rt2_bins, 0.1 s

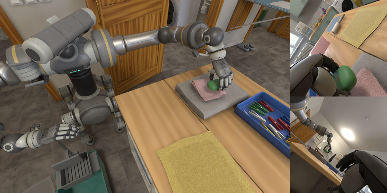R 599 -76 26, 19 78 -60, 14 59 80, 45, tips 12 11 104, 18 68 105, 3 68 105, -11 69 102, -23 70 92. L 705 553 129, 3 15 -99, -99 15 -1, 46, tips 13 -9 104, 17 -67 105, 4 -68 105, -11 -66 102, -23 -63 92. Camera 982 64 563, -60 30 -74, 44 90 0

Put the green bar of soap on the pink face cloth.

0 128 128 128 128 128 128 113 128 128 128 128 128 128 128 128 128 128 128 128 128 128 128 120 128 121 128 128 129 157 128 128 128 128 128 128 128 128 128 128 128 128 128 128 128
